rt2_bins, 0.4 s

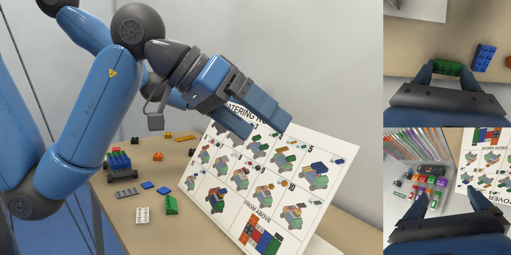R 551 -249 320, 81 -6 -58, -25 86 -44, 94. L 664 255 28, 0 0 -100, -42 91 0, 62. Base. Camera 432 -645 449, 4 95 -32, 100 -3 3

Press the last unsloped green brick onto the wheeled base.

0 128 128 132 128 128 128 0 128 128 132 128 128 128 112 128 128 128
